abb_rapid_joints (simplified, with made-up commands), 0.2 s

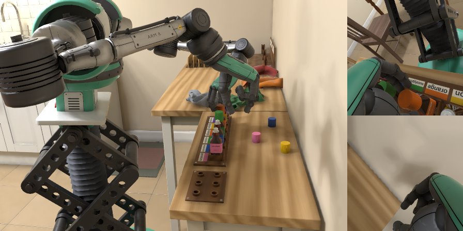R joints 105 100 -93 136 70 -65 40, 404 -330 253, 0 1 -100, 100 0 0, 11, tips 15 29 124, 15 65 126, 6 44 74, -10 40 66, -21 39 60. L joints 70 25 -69 73 101 -102 -103, 452 81 110, -1 0 -100, 87 49 -1, 37, tips 15 -21 124, 24 -73 126, 6 -73 126, -10 -40 65, -22 -39 58. Torso joints 263. Camera 199 -1050 524, 7 93 -35, 99 -10 -7
T_ROB_R: MoveAbsJ [104.6,100.2,-92.8,136.1,70.3,-65.4,40.4], v10, fine, tool0;
T_ROB_R: g_MoveTo 10.8;
T_ROB_R: Set_thumb [15.3,28.8,124.3];
T_ROB_R: Set_index [15.3,65.5,125.7];
T_ROB_R: Set_middle [6.2,43.6,74.0];
T_ROB_R: Set_ring [-10.1,40.2,65.9];
T_ROB_R: Set_little [-21.2,38.8,59.6];
T_ROB_L: MoveAbsJ [69.7,25.4,-68.8,72.8,100.9,-102.0,-103.3], v10, fine, tool0;
T_ROB_L: g_MoveTo 37.5;
T_ROB_L: Set_thumb [15.1,-20.7,124.3];
T_ROB_L: Set_index [23.9,-73.3,125.6];
T_ROB_L: Set_middle [6.2,-73.1,125.8];
T_ROB_L: Set_ring [-10.1,-40.3,64.7];
T_ROB_L: Set_little [-21.8,-39.3,58.5];
Set_torso [262.9];

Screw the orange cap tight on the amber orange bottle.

T_ROB_R: g_MoveTo 10.1;
T_ROB_R: Set_thumb [15.2,28.9,124.3];
T_ROB_R: Set_index [14.7,65.2,124.9];
T_ROB_R: Set_middle [6.1,43.7,74.1];
T_ROB_R: Set_ring [-10.1,40.2,66.1];
T_ROB_R: Set_little [-20.8,38.8,59.6];
T_ROB_L: MoveAbsJ [69.1,26.6,-68.0,74.1,101.1,-100.4,-100.4], v30, fine, tool0;
T_ROB_L: g_MoveTo 35.5;
T_ROB_L: Set_thumb [15.2,-21.3,124.3];
T_ROB_L: Set_index [23.9,-72.2,125.6];
T_ROB_L: Set_middle [6.2,-71.8,125.8];
T_ROB_L: Set_ring [-10.1,-40.4,65.8];
T_ROB_L: Set_little [-20.7,-39.3,59.3];
